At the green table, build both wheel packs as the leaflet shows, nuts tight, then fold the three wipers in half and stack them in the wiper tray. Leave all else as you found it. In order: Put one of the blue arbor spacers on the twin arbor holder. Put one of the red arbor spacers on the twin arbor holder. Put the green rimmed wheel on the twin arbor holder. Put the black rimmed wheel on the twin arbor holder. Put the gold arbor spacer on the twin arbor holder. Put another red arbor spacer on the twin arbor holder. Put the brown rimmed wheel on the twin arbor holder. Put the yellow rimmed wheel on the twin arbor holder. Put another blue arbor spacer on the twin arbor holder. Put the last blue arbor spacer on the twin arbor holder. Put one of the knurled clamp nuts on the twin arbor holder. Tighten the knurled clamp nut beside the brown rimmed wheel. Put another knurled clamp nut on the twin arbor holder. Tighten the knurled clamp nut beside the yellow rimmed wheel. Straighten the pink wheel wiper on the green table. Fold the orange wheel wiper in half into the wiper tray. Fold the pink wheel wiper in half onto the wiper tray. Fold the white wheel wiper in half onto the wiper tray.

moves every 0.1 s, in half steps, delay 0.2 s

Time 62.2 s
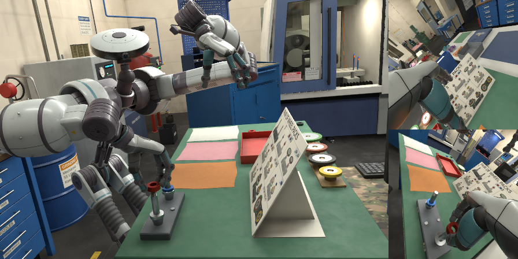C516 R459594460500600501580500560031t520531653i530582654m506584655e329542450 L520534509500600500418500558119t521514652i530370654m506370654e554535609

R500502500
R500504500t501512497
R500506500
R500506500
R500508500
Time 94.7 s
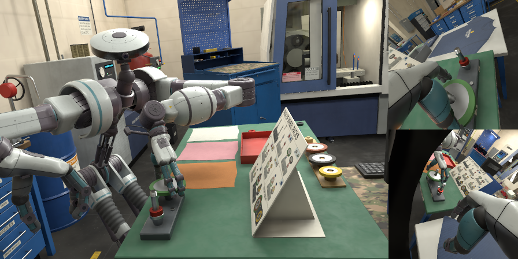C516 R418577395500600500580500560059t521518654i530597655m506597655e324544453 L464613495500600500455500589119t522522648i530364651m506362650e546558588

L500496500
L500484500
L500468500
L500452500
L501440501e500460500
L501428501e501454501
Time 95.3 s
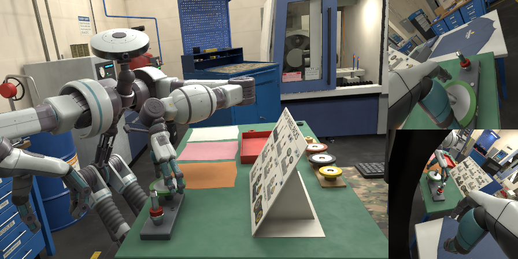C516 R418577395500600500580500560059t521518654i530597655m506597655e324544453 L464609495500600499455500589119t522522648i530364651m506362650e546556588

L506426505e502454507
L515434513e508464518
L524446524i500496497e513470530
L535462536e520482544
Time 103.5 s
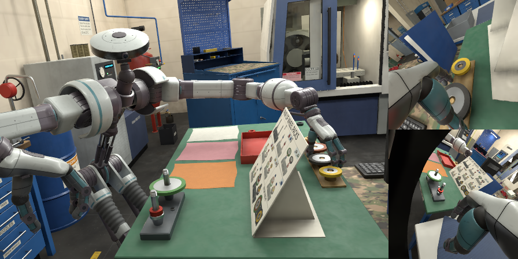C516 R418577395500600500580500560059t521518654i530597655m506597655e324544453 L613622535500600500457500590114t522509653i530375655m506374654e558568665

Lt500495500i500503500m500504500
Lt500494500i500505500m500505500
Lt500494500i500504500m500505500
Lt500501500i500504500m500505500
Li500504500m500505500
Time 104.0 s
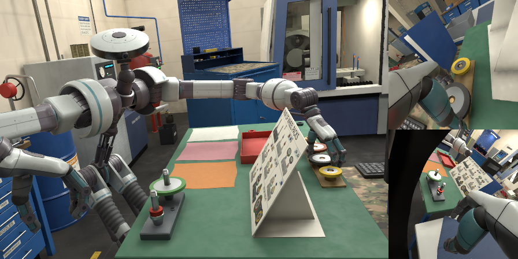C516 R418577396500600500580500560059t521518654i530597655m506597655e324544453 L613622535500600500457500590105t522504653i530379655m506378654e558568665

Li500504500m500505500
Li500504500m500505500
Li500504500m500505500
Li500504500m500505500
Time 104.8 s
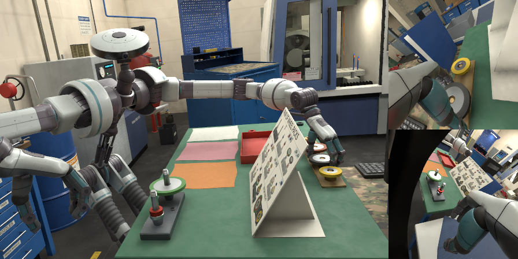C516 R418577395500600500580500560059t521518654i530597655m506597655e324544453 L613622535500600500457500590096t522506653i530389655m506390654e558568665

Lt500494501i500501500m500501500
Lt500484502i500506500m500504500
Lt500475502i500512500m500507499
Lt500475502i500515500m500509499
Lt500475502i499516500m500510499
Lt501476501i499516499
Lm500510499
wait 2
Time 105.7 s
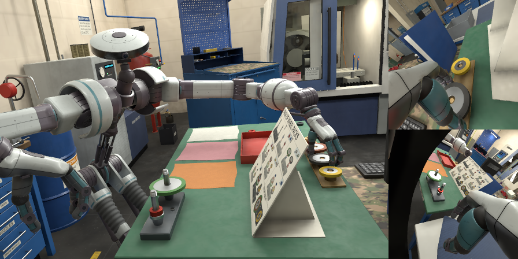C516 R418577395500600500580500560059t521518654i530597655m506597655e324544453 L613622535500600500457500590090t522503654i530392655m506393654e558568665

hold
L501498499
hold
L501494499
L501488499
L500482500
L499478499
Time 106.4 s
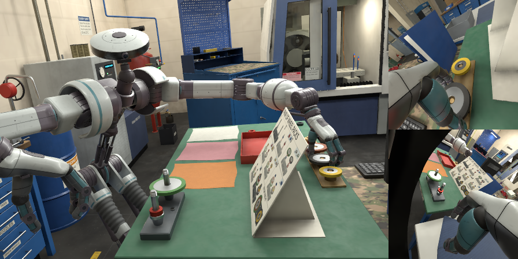C516 R418577395500600500580500560059t521518654i530597655m506597655e324544453 L613622535500600500457500590089t522503653i530393655m505393654e558568664

L500474500
L500470500
L500468500t500476500i500516499m501509499
L499468499t501477499i500517499m500506499
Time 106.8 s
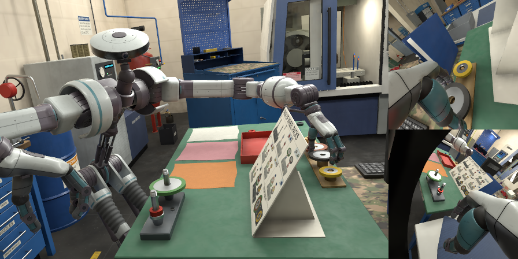C516 R418577396500600500580500560059t521518654i530597655m506597655e324544453 L613618535500600500457500590084t522499654i530395655m506396654e558566664

L500478500
hold
hold
hold
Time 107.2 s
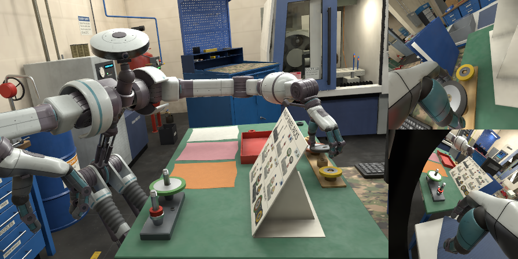C516 R418577395500600500580500560059t521518654i530597655m506597655e324544453 L613612535500600500457500590077t521496654i530397654m506401653e559564664

L498494511e500492508
L496488523e497490524
L495482539e495488536
L496478550
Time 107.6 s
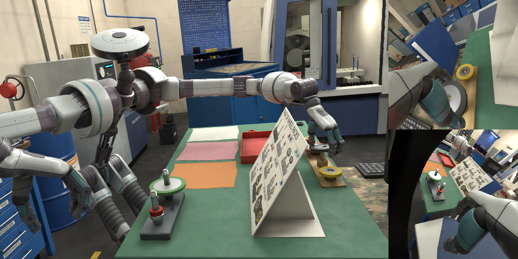C516 R418577395499600500580500560059t521518654i530597655m506597655e324544453 L613612536500600500457500590077t521496653i530397654m506401653e559564665

L495474563
L493472568
L489470570
L484470566
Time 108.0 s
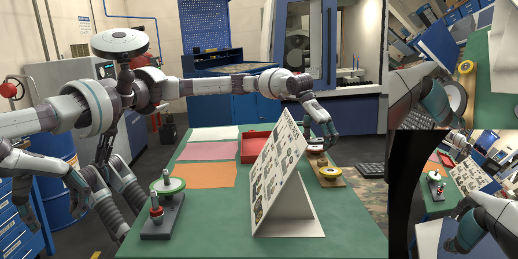C516 R418577395500600500580500560059t521518654i530597655m506597655e324544453 L612608547500600500457500590077t521496653i530397654m506401653e557562674

L478472561
L472474553e481486555
L466474545501500501500e483482546
L460474539504500501500e485484538
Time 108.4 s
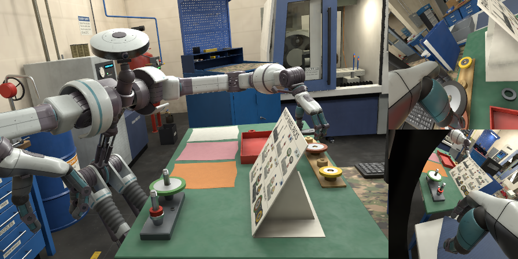C516 R418577396500600500580500560059t521518654i530597655m506597655e324544453 L608602561500600500457501590077t521497653i530397654m506401653e553560687

L452476533506500502500e486484533
L445478526507500504500t503477500i499516499m500503500
L440478519507500504500
L434478514507500504500
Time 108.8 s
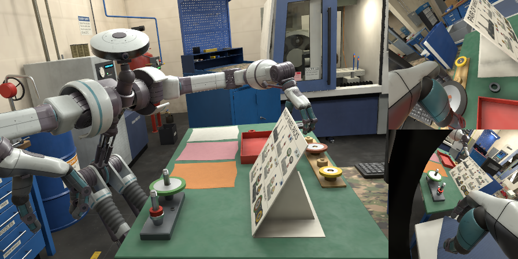C516 R418577396500600500580500560059t521518654i530597655m506597655e324544453 L599597569500600502457498590077t521497653i530397654m506401653e549557697

L428478511507500501500
L424478507507500501500
L424480504507500504500
L425480506507500504500
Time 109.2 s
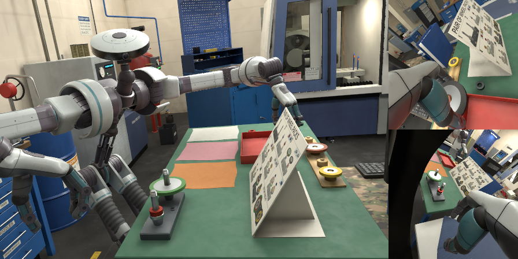C516 R418577395500600500580500560059t521518654i530597655m506597655e324544453 L585593572499600507457493590077t522497654i530397654m506401654e547555701

L425480506507498504500e499484501
L425480506506498502500e499484501
L425478506506500502500e500486500
L425480506509500502500e503486497
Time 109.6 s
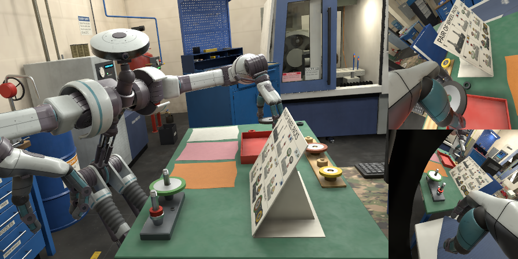C516 R418577395500600500580500560059t521518654i530597655m506597655e324544453 L569589573497599512456488589076t523496654i530398654m505401654e546553702

L426478501509500502500t500478500
L426482499507500504500
L430486491506500502500
L434484484506500502500
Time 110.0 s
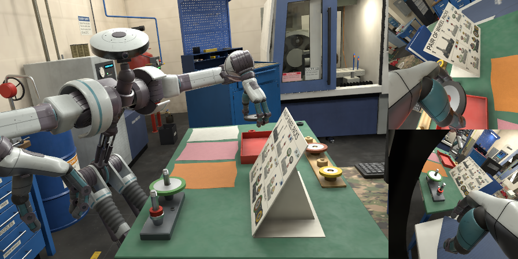C516 R418577396500600500580500560059t521518654i530597655m506597655e324543453 L553585574496599516456484588075t522496654i530399654m505401654e546550702

L436486478506500502500
L439488472
L440490465e520482448
L442492459
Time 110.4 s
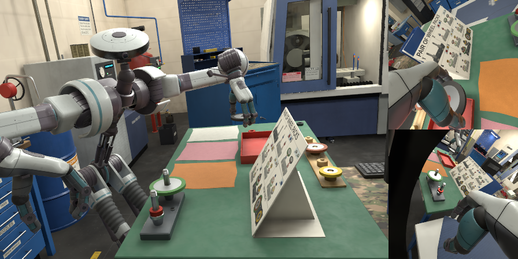C516 R418577396499600500580501560059t521518654i530597655m506597655e324544453 L539582571495598520456480588075t522496654i530399654m505401654e549548696

L446494452
L450496445501500501500
L451498441e524488419
L451498438e519482415
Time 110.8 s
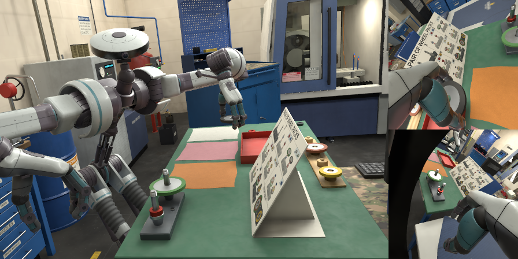C516 R418577396499600500580501560059t521518654i530597655m506597655e324544453 L528581562495598520456479587075t522496654i530399654m505401654e554545684

L451498438
L453496439
L453500439
L453498439
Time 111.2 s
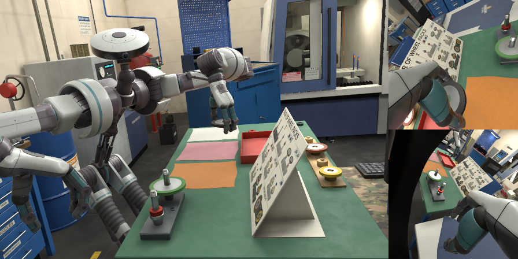C516 R418577395499600500580501560059t521518654i530597655m506597655e324544453 L518581549494598521456479587075t522496654i530399654m505401654e558542666

L451498438e502482413
L451496438
L451496438
L453496439
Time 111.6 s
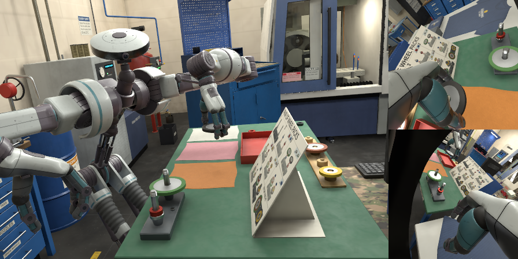C516 R418577395499600500580501560059t521518654i530597655m506597655e324544453 L508581536494598521456478587075t522496654i530399654m505401654e560540647

L453498439
L453498439e485486417
L451498438e484484422
L451498438
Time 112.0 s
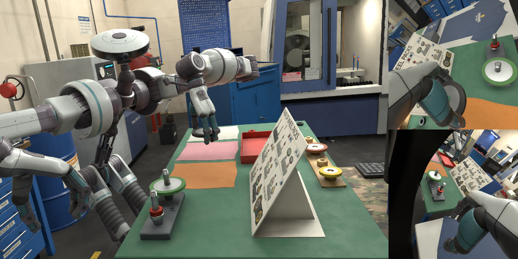C516 R418577396499600500580501560059t521518654i530597655m506597655e324544453 L498580523494598521456478587075t522496654i530399654m505401654e559538629

L453498439
L453498439
L453498439
L454500438e472488427
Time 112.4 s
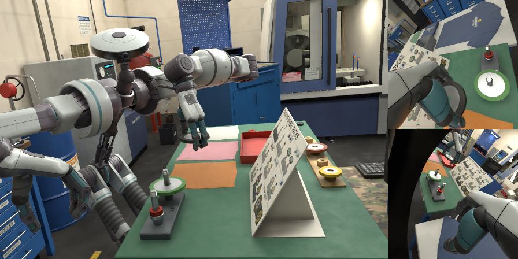C516 R418577395499600500580501560059t521518654i530597655m506597655e324544453 L488580510494598521456478587075t522496654i530399654m505401654e555536612

L455502436e469488430
L457502437e468492431
L457504437e465498434
L458506436e464500436
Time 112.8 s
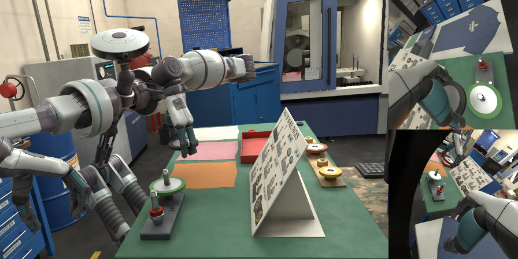C516 R418577395499600500580501560059t521518654i530597655m506597655e324544453 L479581497494597522456478587075t522496654i530399654m505401654e549534596

L459510434e464502438
L462510434e461500439
L462512434
L463512433
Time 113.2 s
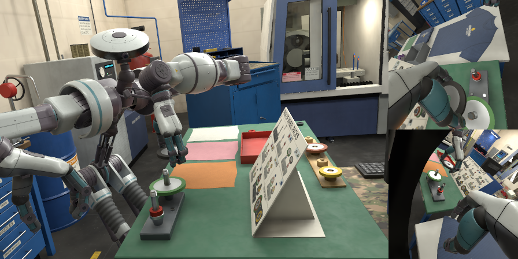C516 R418577395499600500580501560059t521518654i530597655m506597655e324544453 L470583483494597522456478587075t522496654i530399654m505401654e541534582

L463514433
Re500498500 L465514434e453484450
L468512440e455462460
L473508449e460472464
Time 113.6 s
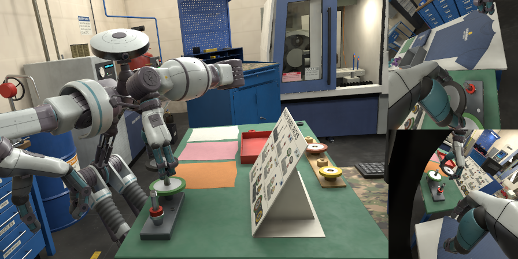C516 R418577395499600500580501560059t521518654i530597655m506597655e324544453 L463586469494597522456478587075t522496654i530399654m505401654e532536569

Re500502500 L479508463e471492472
L487506472
L494504486
hold
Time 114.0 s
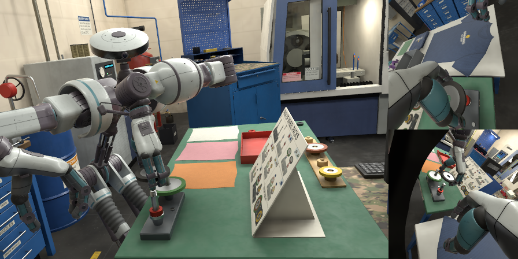C516 R418577396500600500580501560059t521518654i530597655m506597655e324543453 L457588459494597522456478587075t522496654i530399654m505401654e524531561

hold
hold
hold
L499518499500500497500
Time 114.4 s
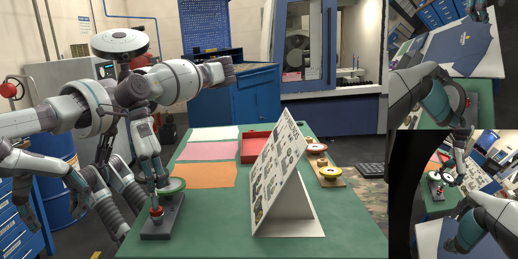C516 R418577396500600500580500560059t521518654i530597655m506597655e324544453 L457588458494598521456479587075t522496654i530399654m505401654e522531560

L497536497503502497500
L496548499503502497500
L497542497503500497500
L499526499
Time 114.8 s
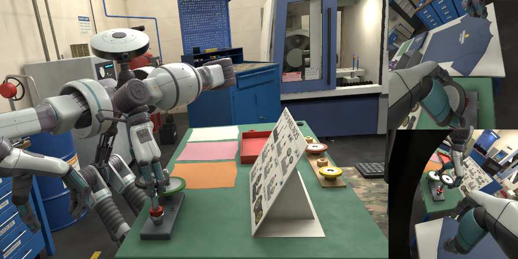C516 R418577395500600500580500560059t521518654i530597655m506597655e324544453 L457593458496597522456478587075t522496654i530399654m505401654e522533559

L500508500
hold
hold
hold
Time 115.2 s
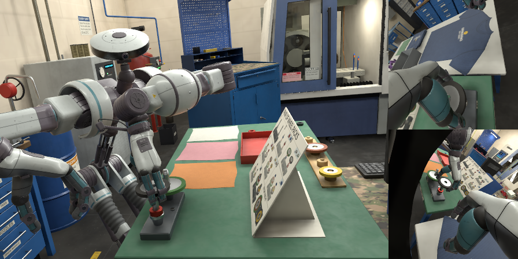C516 R418577395500600500580500560059t521518654i530597655m506597655e324544453 L456598457497597523456478587075t522496654i530399654m505401654e521536558

hold
L499500501
L497500503
L497502503e500492500
L499502501
L499504501
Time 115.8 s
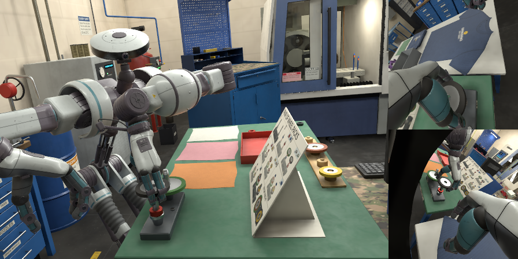C516 R418577395500600500580500560059t521518654i530597655m506597655e324544453 L456598458497597523456478587075t522496654i530399654m505401654e521536558

L499504499
L500506500t501479500i499514500m501503500
L500506500
L500506500
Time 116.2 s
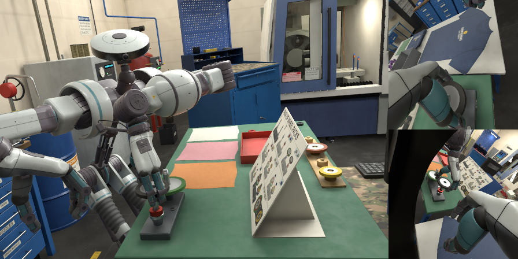C516 R418577395500600500580500560059t521518654i530597655m506597655e324545453 L456599458497597523456478587075t522496654i530399654m505401654e521536558

L500506500
L500508500
L499510501
L499512501
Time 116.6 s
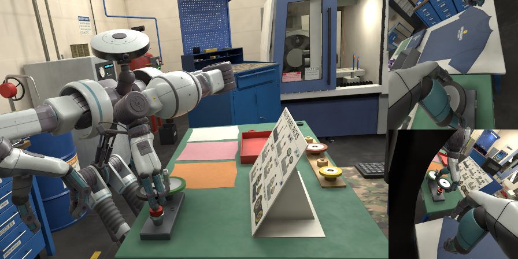C516 R418577395500600500580500560059t521518654i530597655m506597655e324545453 L456600458497597523456478587076t522496654i530398655m506401654e521536558

L499510501
L500512500
L499512501
L499512501
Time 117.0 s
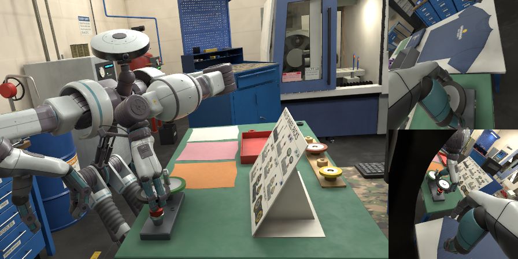C516 R418577395500600500580500560059t521518654i530597655m506597655e324545453 L456603458497597523456478587076t521496654i530398655m506401654e522538557

L500510500
L499512501
L499510501
L499510501
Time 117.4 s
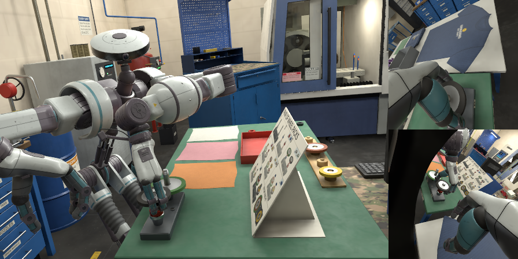C516 R418577395500600500580500560059t521518654i530597655m506597655e324545453 L456605458497597523456478587076t521496654i530398655m506401654e522539557

L499512501
L500512500
L500510500
L499510501
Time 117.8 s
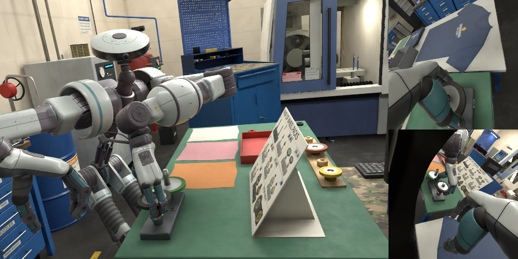C516 R418577395500600500580500560059t521518654i530597655m506597655e324545453 L456608458497597523456478587076t521496654i530398655m506401654e522541557

L499510501e500524497
L499512501e501532499
L500512500t503480500i499515499e501534499
L500512500
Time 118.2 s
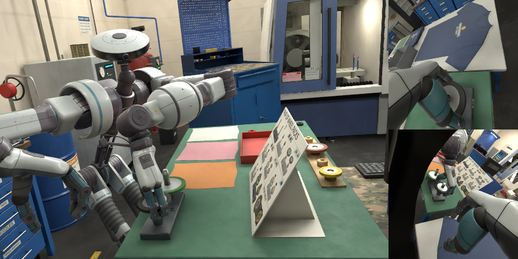C516 R418577395500600500580500560059t521518654i530597655m506597655e324545453 L456610458497597523456478587076t521496654i530398655m506401654e522544557

L499512501
L499510501
L499510501
hold
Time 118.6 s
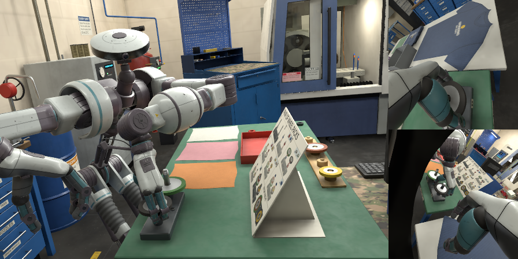C516 R418577395500600500580500560059t521518654i530597655m506597655e324544453 L456613458497597523456478587076t522496654i530398654m506401654e522549557

hold
hold
L499502501t501490501i499507500m500502500
Lt500501500i500501500m500501500
Li500499500m500499500
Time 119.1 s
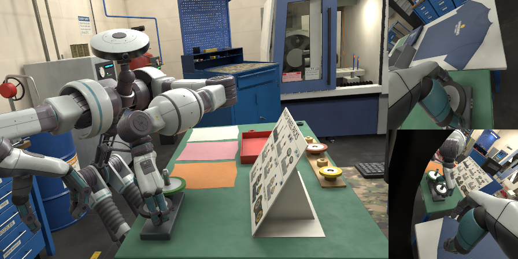C516 R418577395500600500580500560059t521518654i530597655m506597655e324544453 L456614458497597523456478587075t522496654i530398654m506401654e522549557

hold
Lt501500500m500499500
Lt500501500i500499500m500498500
Lt500505500i500495500m500494500
